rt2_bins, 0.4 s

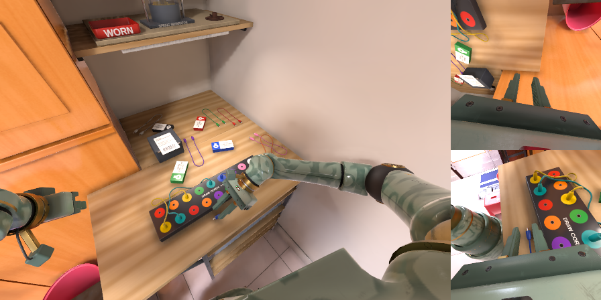R 365 -91 46, -14 76 -63, 98 20 1, 26. L 449 272 171, 50 0 -87, 0 100 0, 26. Base. Head -20 47. Camera 135 -27 590, 64 -24 -73, -34 -94 0

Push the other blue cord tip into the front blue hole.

0 128 128 123 128 128 128 195 128 128 128 128 128 128 195 128 128 128 128 128
